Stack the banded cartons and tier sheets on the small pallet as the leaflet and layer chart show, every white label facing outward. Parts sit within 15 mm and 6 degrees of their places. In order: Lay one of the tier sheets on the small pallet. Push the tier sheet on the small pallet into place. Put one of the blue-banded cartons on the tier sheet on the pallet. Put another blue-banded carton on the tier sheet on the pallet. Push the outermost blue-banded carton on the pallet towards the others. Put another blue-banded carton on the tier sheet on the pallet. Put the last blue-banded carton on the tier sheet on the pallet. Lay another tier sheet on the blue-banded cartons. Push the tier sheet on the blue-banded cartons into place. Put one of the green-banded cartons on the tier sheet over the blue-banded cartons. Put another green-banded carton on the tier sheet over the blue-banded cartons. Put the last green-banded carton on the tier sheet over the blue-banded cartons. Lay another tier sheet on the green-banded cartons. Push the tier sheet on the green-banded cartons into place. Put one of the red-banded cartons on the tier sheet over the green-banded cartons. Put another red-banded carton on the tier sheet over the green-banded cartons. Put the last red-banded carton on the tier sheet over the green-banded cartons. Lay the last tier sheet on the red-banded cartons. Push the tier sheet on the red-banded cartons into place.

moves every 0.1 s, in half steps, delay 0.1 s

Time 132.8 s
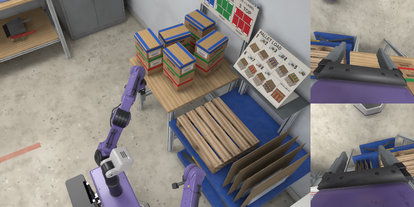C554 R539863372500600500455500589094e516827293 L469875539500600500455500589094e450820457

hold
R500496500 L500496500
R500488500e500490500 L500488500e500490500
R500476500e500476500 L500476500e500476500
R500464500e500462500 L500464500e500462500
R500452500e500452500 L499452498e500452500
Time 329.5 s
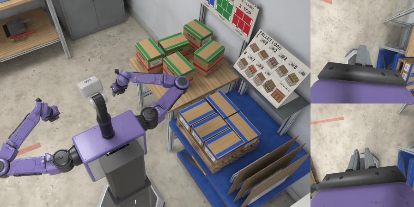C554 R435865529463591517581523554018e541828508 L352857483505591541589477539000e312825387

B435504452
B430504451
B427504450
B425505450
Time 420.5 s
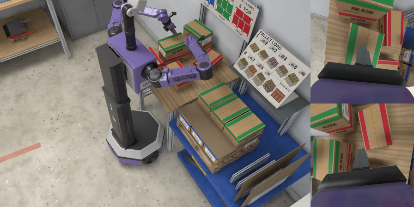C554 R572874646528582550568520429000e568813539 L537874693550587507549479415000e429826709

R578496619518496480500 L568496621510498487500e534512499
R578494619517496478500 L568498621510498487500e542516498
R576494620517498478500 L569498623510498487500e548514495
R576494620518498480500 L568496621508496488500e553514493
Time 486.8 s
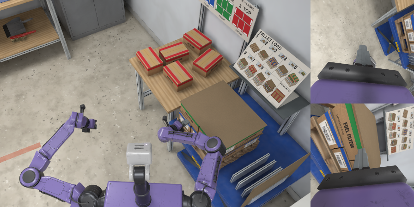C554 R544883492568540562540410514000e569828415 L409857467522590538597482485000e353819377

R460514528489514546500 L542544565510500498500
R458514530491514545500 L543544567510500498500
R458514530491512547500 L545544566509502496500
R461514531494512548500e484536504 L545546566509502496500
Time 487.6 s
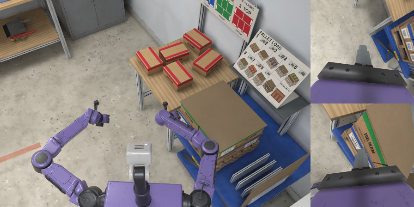C554 R530888502544576547583445512000e563838416 L424872489525585546597481482000e364816396

R457514533503506549500 L545550572510502498500
R457516533506506550500 L547550571510502498500
R457516533509506548500 L548550573510502498500
R456516534512504549500 L548550573510502498500
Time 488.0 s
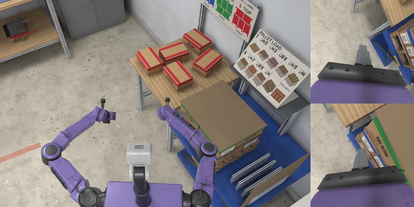C554 R523891508523585547595470507000e562844416 L431880501527583550596481480000e372818406

R454516534514502548500 L549550575510502498500
R454516534516500548500 L549552577510502498500
R454518534517500545500 L551552576510500498500
R457516531518500542500 L547550571510500498500
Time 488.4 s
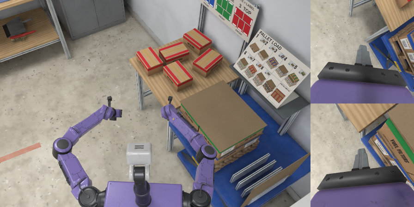C554 R516894514501585553600497504000e561850414 L439889513528580553596481477000e384824415

R460514530517500536500 L542542565510500498500
R470510521516498528500 L532532550
R478506514512498519500 L523522534506502498500
R488502507 L512512519504500498500
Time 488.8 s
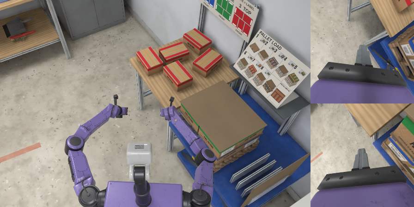C554 R510896518484578560599516505000e561856412 L446896523529577556595481476000e394831421

hold
hold
R500500500
hold
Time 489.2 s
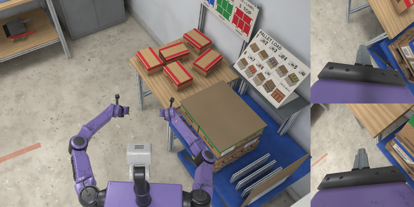C554 R508897519482576562598519505000e560857412 L447897525530576557595481476000e395832421

hold
B502500502
B507500507
B516500515
B525501523
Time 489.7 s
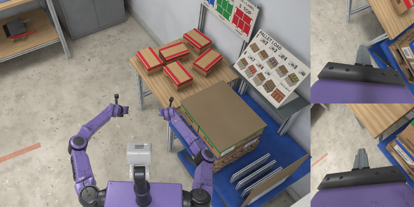C554 R505896522481576562598519507000e559857416 L444896526528576558596481478000e393832422

R497504503 L495504504 B534501531
R495504504 B542501538
B549502544
B556503551
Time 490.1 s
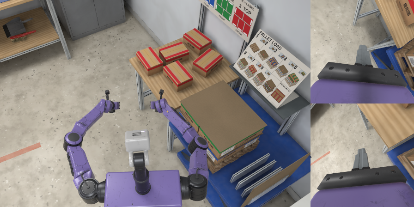C554 R485896540474576559597519517000e550857440 L424896538522576561597481488000e384832429

B561503556
R496502502 L496504500 B566503559
B570504564
L497500499 B573505568
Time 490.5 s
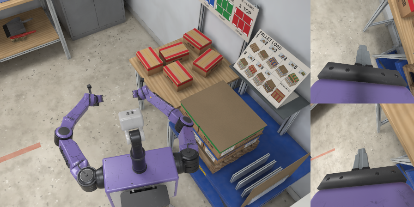C554 R455897561466576555593519531000e536857467 L394897550513576563598481502000e373832435

B575505569
B575505568
B575505567
B574505567
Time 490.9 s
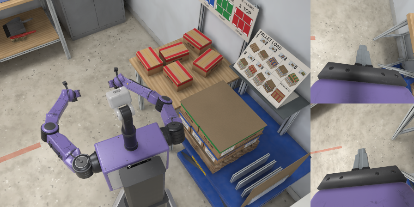C554 R403897584455576546584519551000e499857514 L346897560499576564595481524000e349832443

B571504564
B567504561
B562504557
B557503552
